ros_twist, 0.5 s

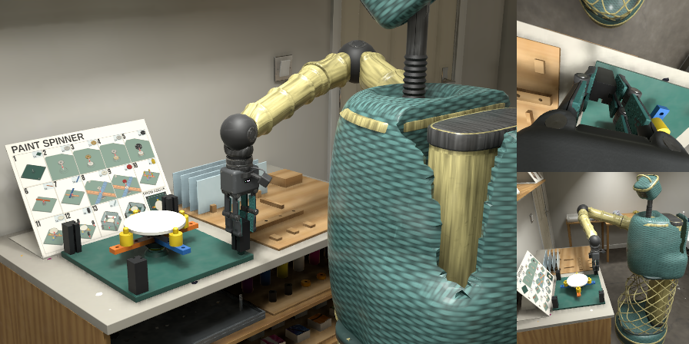R 470 116 93, 0 0 -100, -9 100 0, 32. Base. Camera -879 1062 731, 77 -57 -29, -60 -80 -1

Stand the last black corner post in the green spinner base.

twist: {linear: {x: 0.000, y: 0.000, z: -0.016}, angular: {x: 0.00, y: 0.00, z: 0.00}}
gripper: {position: 0.022}
cmd_vel: {linear: {x: 0.000, y: 0.000}, angular: {z: 0.000}}
